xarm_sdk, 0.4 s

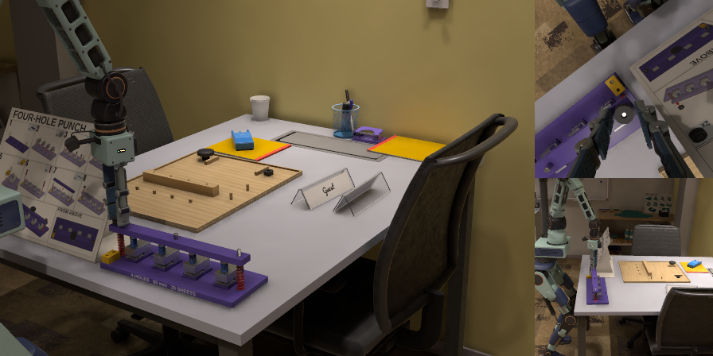R 300 -145 117, -1 -1 -100, 28 96 -1, 36. Base. Camera -712 -1403 762, 72 60 -34, 63 -78 -2
arm.set_servo_cartesian([300.1, -144.6, 116.9, -179.6, -0.2, 163.8])
arm.set_gripper_position(224)
base.move(0.0, 0.0, 0.0)

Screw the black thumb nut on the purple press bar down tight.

arm.set_servo_cartesian([300.6, -144.6, 117.1, -179.9, -0.3, 211.2])
base.move(0.0, -0.1, 0.0)
